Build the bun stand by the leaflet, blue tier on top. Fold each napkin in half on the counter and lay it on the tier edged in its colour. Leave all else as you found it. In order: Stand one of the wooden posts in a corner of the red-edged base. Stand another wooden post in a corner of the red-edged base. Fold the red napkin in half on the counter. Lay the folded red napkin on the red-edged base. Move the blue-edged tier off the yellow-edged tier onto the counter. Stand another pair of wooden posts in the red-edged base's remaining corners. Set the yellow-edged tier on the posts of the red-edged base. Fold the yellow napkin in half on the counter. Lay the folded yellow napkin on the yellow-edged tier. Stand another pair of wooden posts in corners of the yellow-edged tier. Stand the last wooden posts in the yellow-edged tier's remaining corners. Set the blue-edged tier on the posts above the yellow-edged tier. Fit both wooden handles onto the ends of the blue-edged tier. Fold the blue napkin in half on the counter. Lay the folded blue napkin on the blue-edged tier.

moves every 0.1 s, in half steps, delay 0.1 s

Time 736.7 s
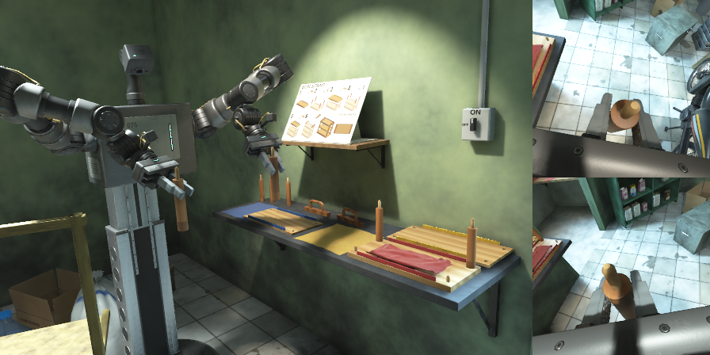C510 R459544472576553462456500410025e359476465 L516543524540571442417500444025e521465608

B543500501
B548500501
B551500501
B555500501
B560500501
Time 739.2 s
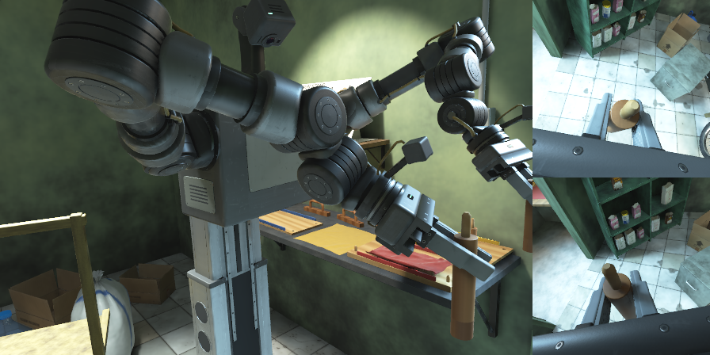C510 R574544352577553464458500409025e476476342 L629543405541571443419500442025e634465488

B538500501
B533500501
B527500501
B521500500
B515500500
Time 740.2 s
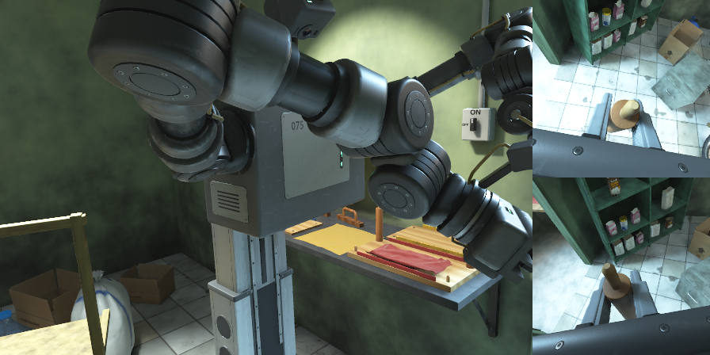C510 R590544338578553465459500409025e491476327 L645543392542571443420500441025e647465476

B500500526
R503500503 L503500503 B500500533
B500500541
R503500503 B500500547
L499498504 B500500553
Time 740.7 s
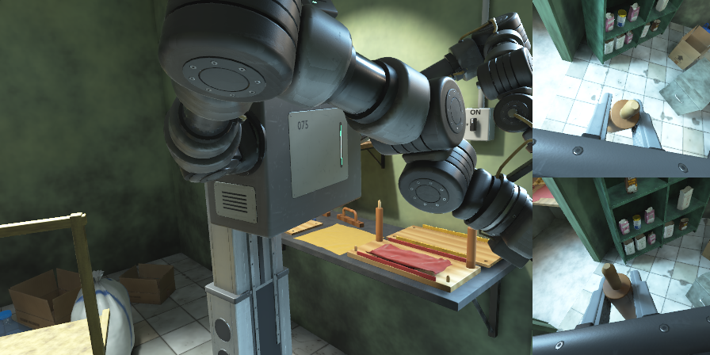C510 R605544348581553474470500405025e510476326 L653543408548571448427500432025e645465494

B500500558
B500500565
L501500502 B500500569
R501498502 B500500574
R501498502 B500500577
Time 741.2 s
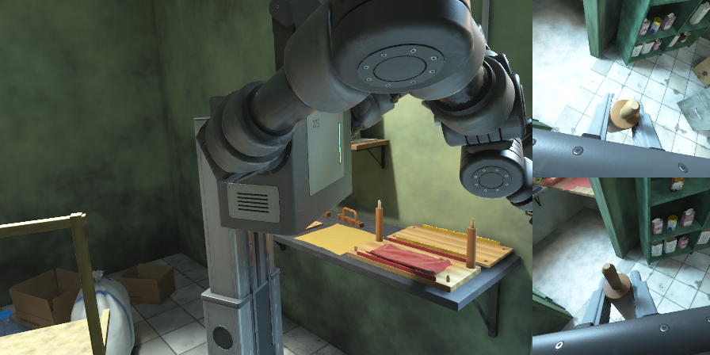C510 R631544374585553494493500400025e546476331 L664543443559571461444500417025e636465527

B500500580
L499498502 B500500583
B500500585
B500500586
B500500585
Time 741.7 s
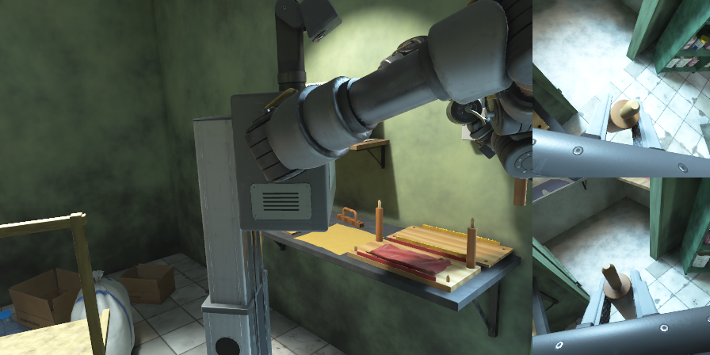C510 R656544415583553519523500403025e587476349 L666543492568571480472500404025e614465563

B500500585
R498498501 B500500586
B500500584
B500500581
B500500577
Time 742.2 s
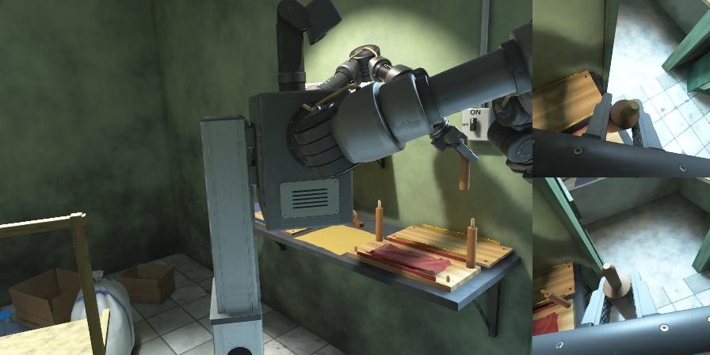C510 R666544463573553544552500414025e621476379 L653543539571571502503500400025e582465591

B500500575
B500500570
R499500496 B500500565
B500500560
L501500498 B500500554
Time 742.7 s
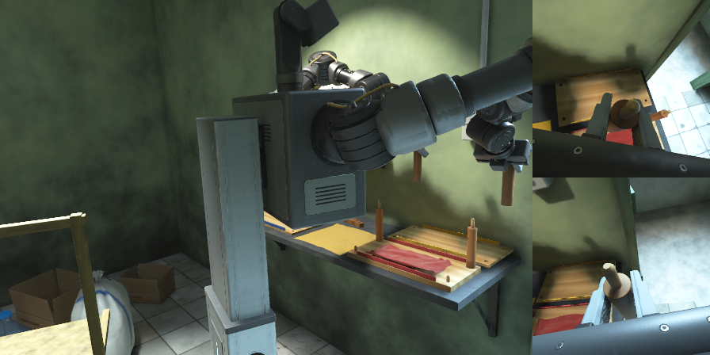C510 R663544504559553561572500431025e641476410 L631543574568571520529500404025e550465605

B501500548
B501500541
B500500534
L501498498 B499500527
R499498496 B500500519
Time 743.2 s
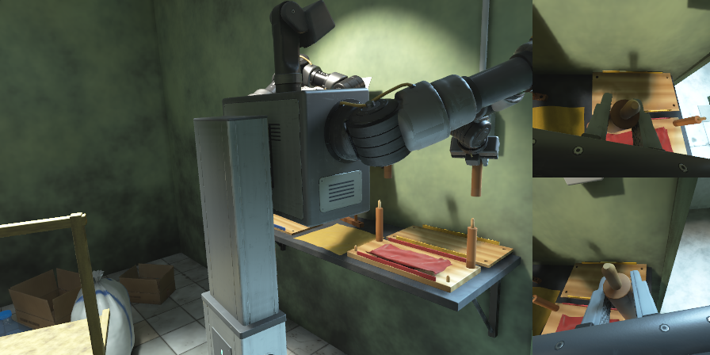C510 R656544529548553570583500444025e649476429 L613543593563571531544500410025e531465609

B500500512
R503500495 L501500498
hold
hold
hold
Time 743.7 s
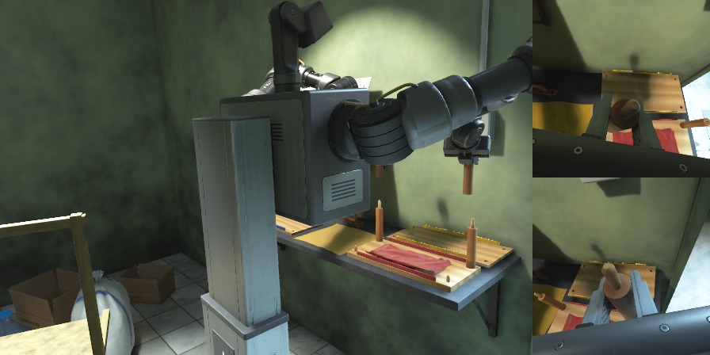C510 R655544532546553571584500446025e650477432 L610543594563571533546500411025e528465610

R498498501
hold
hold
hold
R496514495500498500500 L495514495500502500500
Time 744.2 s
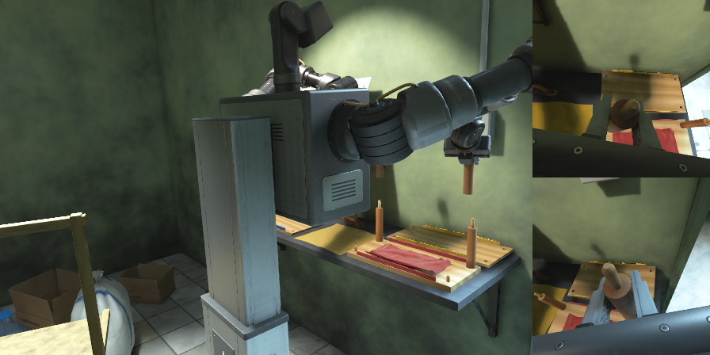C510 R655544532546553571584500445025e650476432 L610543594563571533546500411025e528465610

R492528492500496500500 L488530493500506500500
R487548489500494500500 L478552489500508500500
R482562486500492500500 L473566487500510500500
R481570484500492500500 L470574483500512500500
R481568483500492500500e514578469 L470574483500512500500
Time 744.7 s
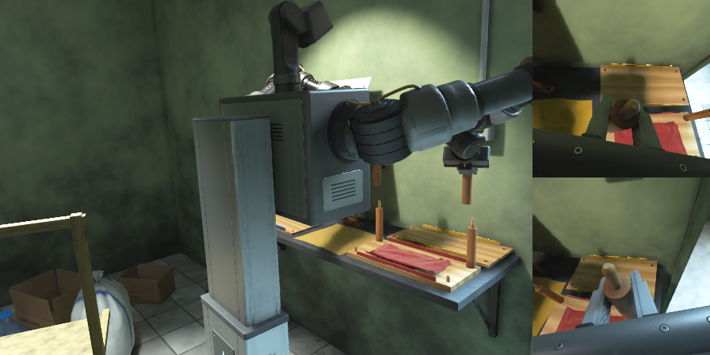C510 R652555529543553573586499449025e654489428 L606554592565571529540501409025e528474614

R479570483500490500500e510576468 L470576481500512500500
R479568483502490499500 L470574481500512500500e490562525
R479568483502490499500 L469572484500512500500
R479566483500492500500 L469572484500512500500
R476566480500492500500 L468570482500510500500
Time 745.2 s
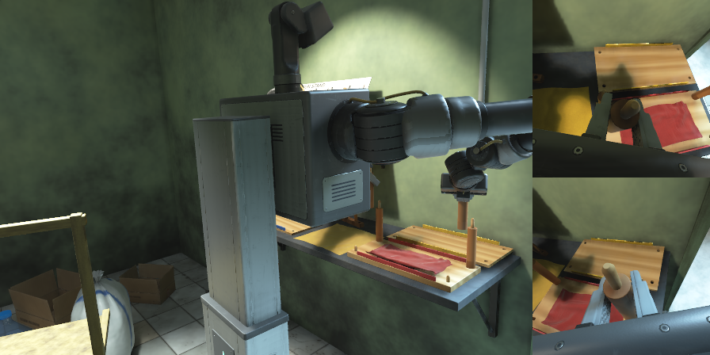C510 R647572525538553576590499456025e655509420 L598573588567571522531501405025e525491621

R471562479 L465564479498508501500
R468554476 L465556477
R464550475 L464550475500502500500
R464548475e486562481 L463548473
R466548474 L465548472e494554502
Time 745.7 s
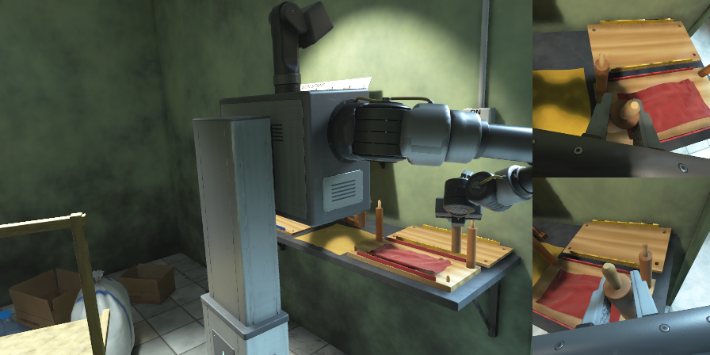C510 R639587519535553577591499459025e653528414 L590588582568571519526501403025e522508624

R471542479 L471544479
R477538484 L477538486
R488530493 L487530491
R495526497 L495524495
R500518500 L500518500
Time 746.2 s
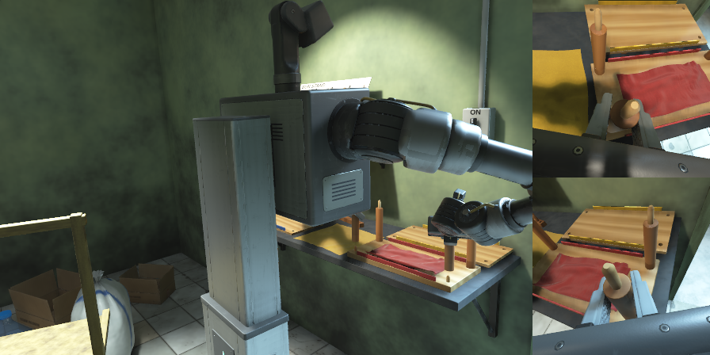C510 R634597515536553577591499459025e649539412 L584598578568571519526501404025e517521625

R500514500 L500512500
L500506500
hold
hold
hold
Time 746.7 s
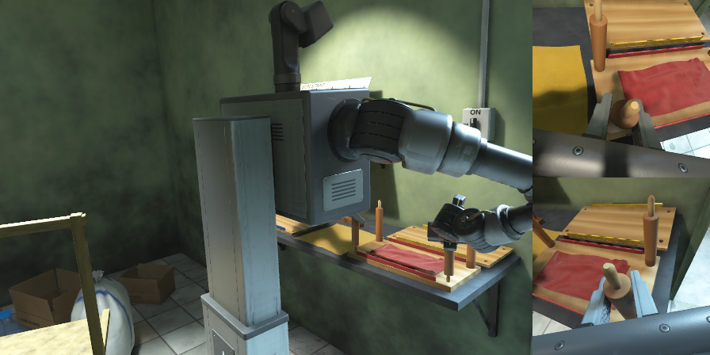C510 R634599515536553577591499459025e649541412 L584601578568571519526501404025e514525626

R500504500 L499502498
R500506500 L499506498
R498510501 L500508500
R498510501 L500510500
R499512498 L500512500
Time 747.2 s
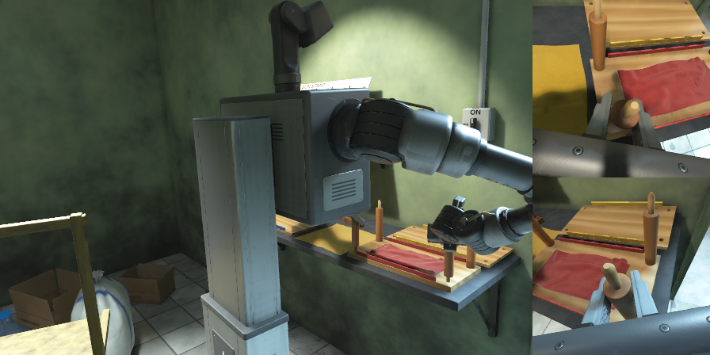C510 R634601515535553577591499459025e648542412 L584603578568571519526501404025e513527626

R500512500500498500500 L500514500
R500514500 L498514501
R500514500 L498512501
R499512498 L500512500
R500510500 L500512500
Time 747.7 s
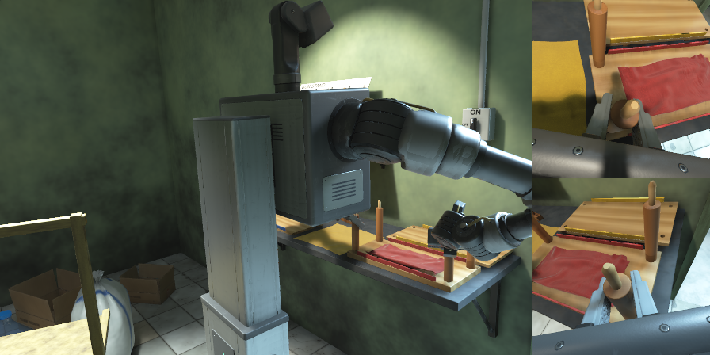C510 R634604515535553578591500459025e647544412 L584606578568571519526500404025e509532626

R500510500 L500510500
R500508500 L500508500
R499508498 L500508500
R500510500 L500510500
L500510500
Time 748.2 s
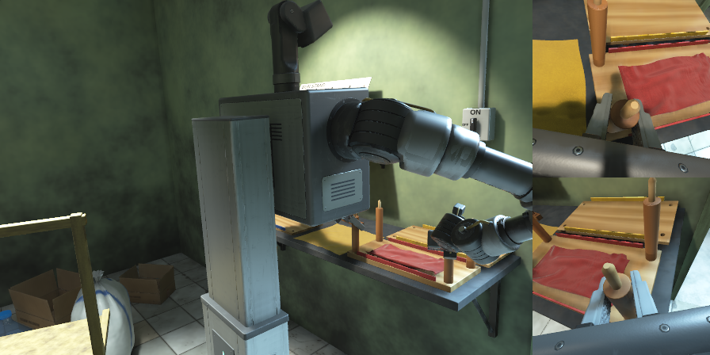C510 R634605515535552578591499459025e647545412 L584607578568571519526501404025e508534625

hold
hold
R500506500498500501515 L500506500501500502515
R500504500498500501529 L500504500501500502529
R500502500 L500502500
hold
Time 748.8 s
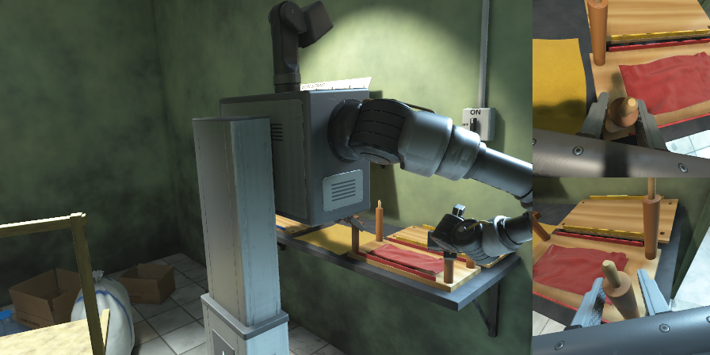C510 R634606515535553577591499459054e647545412 L584607578568571519526501404047e509534625

hold
hold
R500498500
hold
hold
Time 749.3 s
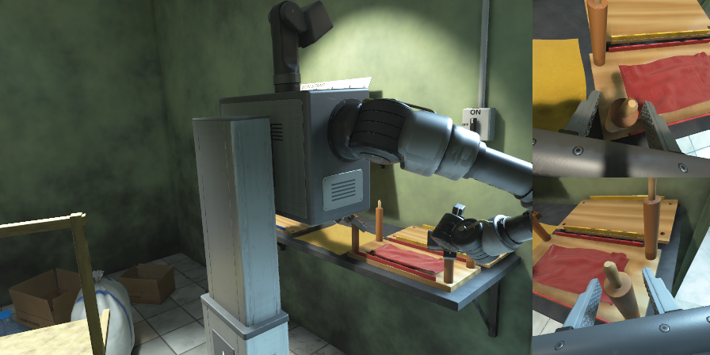C510 R634605515535553577591499459054e647545412 L584607578568571519526501404054e509533625

hold
R498486499 L500486500
R499470498 L499470498
R499450498e515466496 L499450498e546430502
R499436498e520452497 L498436499e569400495
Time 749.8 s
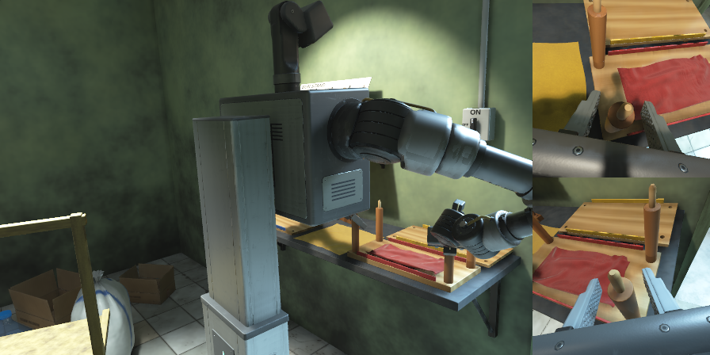C510 R634600515535553577591499459054e648541411 L584601577568571519526501403054e513527626

R499430498e517442495 L498428501500500500500e581380486
R499430498501502502497e518438497 L499430502498498501497e580366474
R501440502499506504500 L501442504497492503500e589370455
R504452505498512509500 L506454507495486504500e587390447
R508470512498520515500 L513470509491478507500e581412440
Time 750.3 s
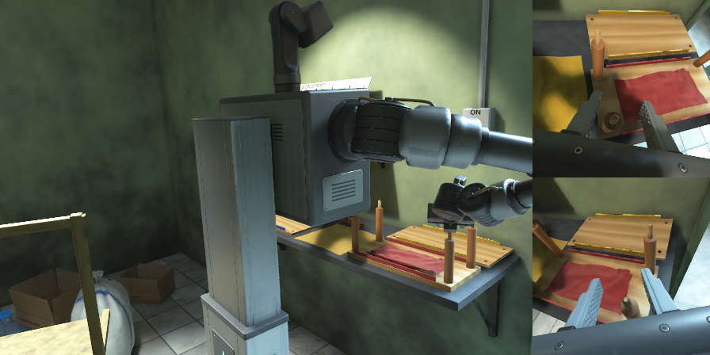C510 R634584515536554576590502456051e653526413 L584585577567571520530498405051e532498619

R509486516497528519497 L518484512488472508497e568440446
R509492518497528518500 L520488511487470506500e554460454
R509492516496526516500 L517490510488472503500e539476467
R510494514496526516500e472354663 L513490509488474503500e527480472
R514492513496528516500e451368663 L514488506489474505500e522476475
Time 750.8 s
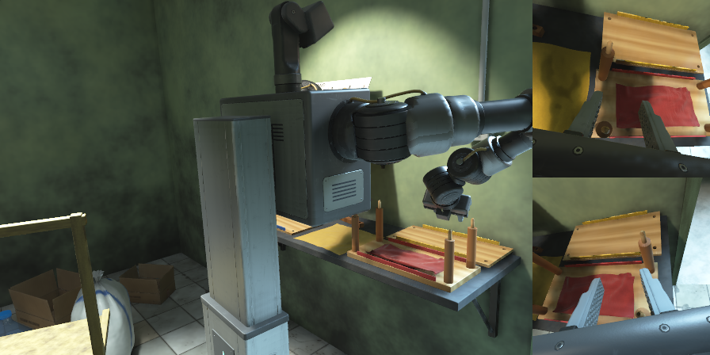C510 R636581520543561567576514437048e654496443 L589582580559577527552490415048e543488609

R515492510495530518496e442396643 L516490504489472505496
R518490512495532518500e443422615 L519488503487470504500
R516492514495532520500e451446584 L520488505485470504500
R514494515495532520500e467468553 L519490507485470506500
R511496516495534520497e482488532 L518494505487470506497
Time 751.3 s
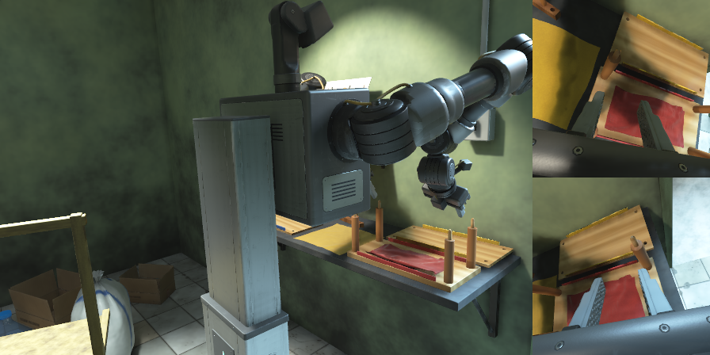C510 R640578523548570553554523419044e643479467 L593579581548582531572483433044e547482605

R510500514497532519500e493506519 L518498505487470504500
R512504513497532519500e502514508 L518500505487470504500
R511506511497530519500e507522502 L516502506485470506500
R512504513497532519497e508522500 L516502506485468506496
R510504514497532519500e502512506 L517502508485468504500
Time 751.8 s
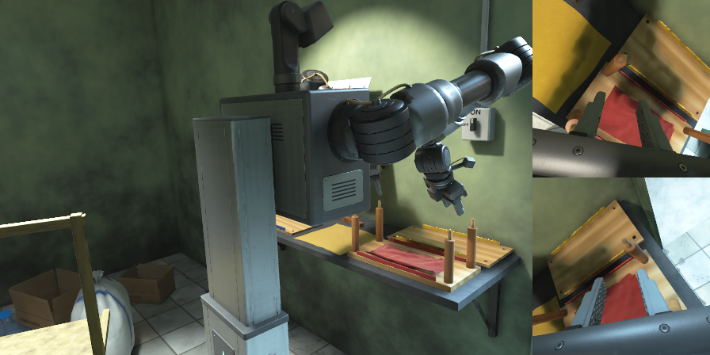C510 R643579526548580537526528407038e643482469 L598579583535588531588480457037e549481602

R510502514497530519500e496504509 L517502508487470504500
R510502514497530519500e494498510 L516502506487470504500
R510502512497530519496e496498507 L516502504487470504497
R510502512499530519500 L516502504485470504500
R510502514499530519500 L516500506485470504500
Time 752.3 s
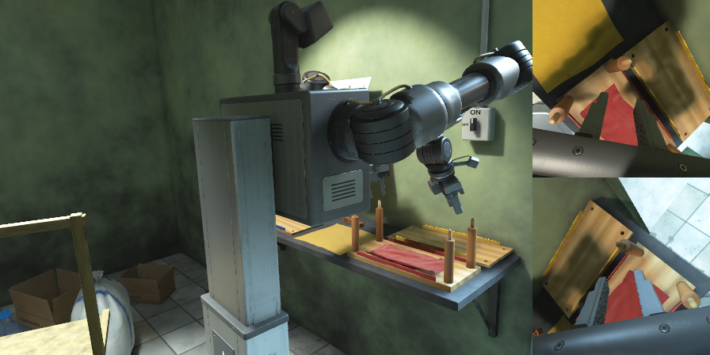C510 R645579530541588523495528404034e642483471 L602580584524593528597480485034e550482601

R508504514497530519500 L516500506485470506500
R508502514498530521497 L518502505487470506497
R508502514498530521500 L518502505487470504500
R510502514499530519500 L516502506487470504500
R508502514499530519500 L516500504485470504500
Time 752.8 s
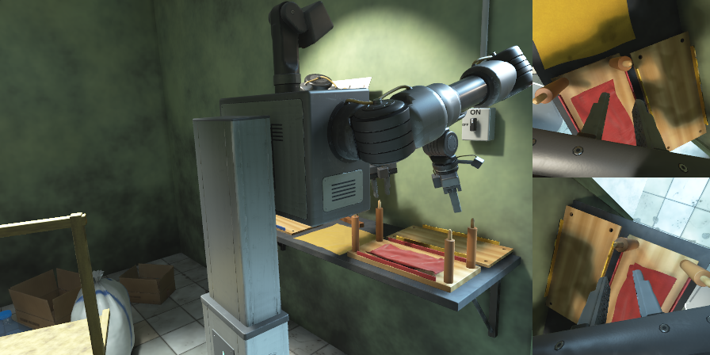C510 R648580534528595511462522410031e642486474 L607580586512597520597484516031e552485601

R506502515497530519497 L518502503485470504497
R508500514497530519500 L518502503487470504500
R508500514497530519500 L518502503487470504500
R508500514499532519500 L518500503487470504500
R506502515497530519496 L518500503485470506496
